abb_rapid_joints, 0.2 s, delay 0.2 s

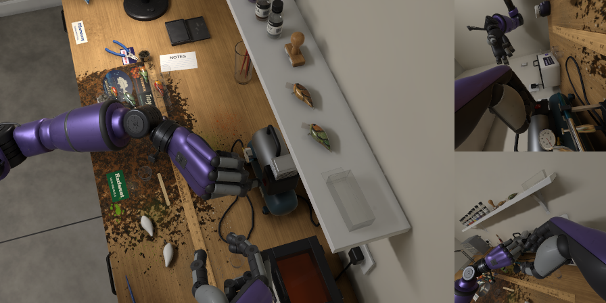R joints 82 23 -71 120 38 -54 124, 648 217 290, -6 91 -42, 100 7 1, 50, tips 26 43 218, 42 120 220, 11 121 220, -17 71 116, -37 68 105. L joints 17 58 -2 114 110 -38 -108, 805 425 163, 92 -22 -32, 13 96 -26, 0, tips 37 -77 141, 30 -84 218, 10 -76 130, -17 -71 116, -39 -68 104. Torso joints 408. Camera 544 -144 1366, 16 48 -86, 96 -29 1
T_ROB_R: MoveAbsJ [82.2,22.9,-71.1,120.3,37.7,-54.3,123.9], vmax, fine, tool0;
T_ROB_R: g_MoveTo 50.3;
T_ROB_R: Set_thumb [26.1,43.5,217.8];
T_ROB_R: Set_index [41.9,119.5,219.9];
T_ROB_R: Set_middle [11.3,120.5,219.6];
T_ROB_R: Set_ring [-17.1,70.7,115.8];
T_ROB_R: Set_little [-37.1,68.3,104.6];
T_ROB_L: MoveAbsJ [16.7,57.6,-2.1,113.5,110.1,-37.7,-108.4], vmax, fine, tool0;
T_ROB_L: g_MoveTo 0.0;
T_ROB_L: Set_thumb [37.0,-77.1,140.5];
T_ROB_L: Set_index [30.1,-83.5,217.8];
T_ROB_L: Set_middle [10.4,-76.2,130.2];
T_ROB_L: Set_ring [-17.3,-70.8,115.5];
T_ROB_L: Set_little [-38.9,-68.0,104.3];
Set_torso [407.8];

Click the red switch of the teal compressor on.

T_ROB_R: MoveAbsJ [82.2,22.9,-71.1,120.2,37.8,-54.1,123.8], vmax, fine, tool0;
T_ROB_R: g_MoveTo 50.2;
T_ROB_R: Set_thumb [26.3,43.2,217.7];
T_ROB_R: Set_index [41.7,119.8,220.0];
T_ROB_R: Set_middle [11.0,120.0,219.6];
T_ROB_R: Set_ring [-17.1,71.0,115.5];
T_ROB_R: Set_little [-37.1,68.7,104.0];
T_ROB_L: MoveAbsJ [19.1,56.5,-3.8,111.8,109.4,-38.2,-108.5], vmax, fine, tool0;
T_ROB_L: Set_thumb [36.7,-77.6,140.7];
T_ROB_L: Set_index [30.2,-82.1,217.7];
T_ROB_L: Set_middle [10.4,-76.1,129.9];
T_ROB_L: Set_ring [-17.1,-70.2,115.6];
T_ROB_L: Set_little [-38.9,-68.0,104.2];
